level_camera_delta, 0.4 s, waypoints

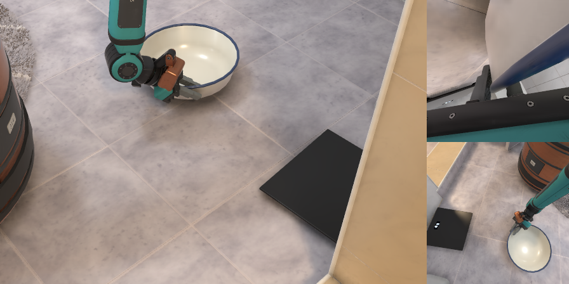R -37 1033 1170, 76 62 21, -5 -26 96, 20. Camera 1096, 1 72 69, 100 -1 0

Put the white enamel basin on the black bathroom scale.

R499503501500499500480
